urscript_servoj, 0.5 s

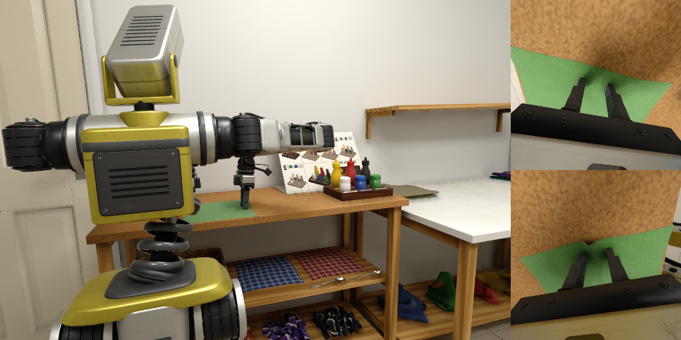R joints 82 69 -92 112 -93 78 -45, 394 -287 14, 0 10 -100, -100 3 0, 34. L joints 88 1 -99 82 -90 75 -10, 408 -93 14, 0 -10 -100, 100 -3 0, 34. Torso joints 349. Base. Camera -627 -72 301, 96 -25 -15, -26 -97 -4
servoj([1.4225, 1.1963, -1.6036, 1.9595, -1.6154, 1.3636, -0.7805]) # right
rq_move(175) # right
servoj([1.5304, 0.0109, -1.7254, 1.4295, -1.5696, 1.3144, -0.1784]) # left
rq_move(177) # left
set_torso([0.349])
set_base([0.000, 0.000, 0.0000])

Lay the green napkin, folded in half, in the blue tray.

servoj([1.4154, 1.1937, -1.6071, 1.9566, -1.6209, 1.3540, -0.7793]) # right
rq_move(187) # right
servoj([1.5216, 0.0111, -1.7267, 1.4246, -1.5650, 1.3103, -0.1840]) # left
rq_move(191) # left
set_base([0.000, 0.000, 0.0002])
